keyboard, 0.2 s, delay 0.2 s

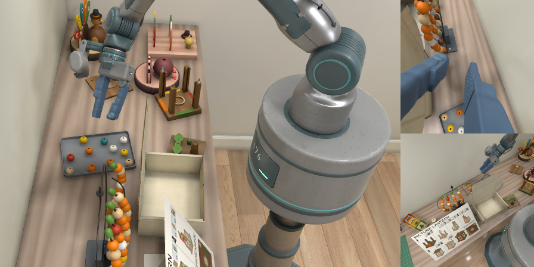R -175 924 988, -18 71 -68, -93 10 36, 29. Base. Camera 1218, 7 70 71, 99 -10 0

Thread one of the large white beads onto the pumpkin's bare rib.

> a3 f25 w41 i1 e7 j2
